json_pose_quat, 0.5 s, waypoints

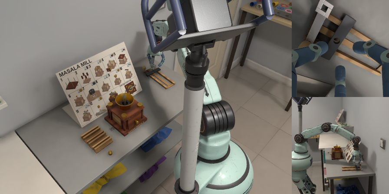R 584 -306 75, -1 0 -100, -100 6 1, 44, tips 0 -30 147, 26 15 147, -26 15 147. Base. Camera -315 669 1049, 51 -52 -68, -70 -72 2
{"arm": {"position": [0.584, -0.306, 0.075], "rotation": [0.002, 0.686, -0.727, -0.002], "gripper": 0.044, "thumb": [0.000, -0.030, 0.147], "index": [0.026, 0.015, 0.147], "middle": [-0.026, 0.015, 0.147]}, "base": [0.000, 0.000, 0.000]}

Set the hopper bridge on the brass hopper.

{"arm": {"position": [0.584, -0.306, 0.059], "rotation": [0.001, 0.684, -0.729, 0.001], "index": [0.026, 0.015, 0.146], "middle": [-0.026, 0.014, 0.147]}}
